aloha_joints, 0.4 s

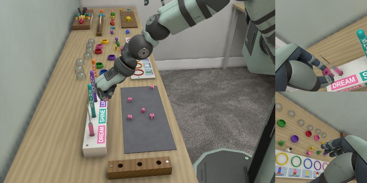R joints 156 29 36 97 58 -17 -18, 546 -265 331, 0 0 -100, 97 -26 0, 81, tips 13 -10 103, 18 89 104, 3 90 105, -11 90 102. L joints 144 25 4 95 22 -4 10, 598 364 184, 13 -18 -97, -80 -60 0, 4, tips 13 -28 105, 13 -51 106, 6 -38 54, -8 -36 48. Torso joints 700. Base. Camera 361 940 600, 19 -82 -54, -98 -22 -1
[2.509, 0.443, 0.062, 1.661, 0.381, -0.072, 0.175, 0.05, 0.013, -0.028, 0.105, 0.013, -0.051, 0.106, 0.006, -0.038, 0.054, -0.008, -0.036, 0.048, 2.728, 0.515, 0.626, 1.689, 1.009, -0.300, -0.318, 1.00, 0.013, -0.010, 0.103, 0.018, 0.089, 0.104, 0.003, 0.090, 0.105, -0.011, 0.090, 0.102, 0.700, 0.000, 0.000, 0.000]

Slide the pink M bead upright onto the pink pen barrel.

[2.384, 0.516, 0.039, 1.354, 0.161, -0.302, -0.117, 0.00, 0.013, -0.037, 0.103, 0.014, -0.043, 0.103, 0.006, -0.037, 0.054, -0.008, -0.036, 0.048, 2.727, 0.515, 0.626, 1.689, 1.009, -0.300, -0.318, 1.00, 0.013, -0.010, 0.103, 0.018, 0.089, 0.104, 0.003, 0.090, 0.105, -0.011, 0.090, 0.102, 0.700, 0.000, 0.000, 0.000]
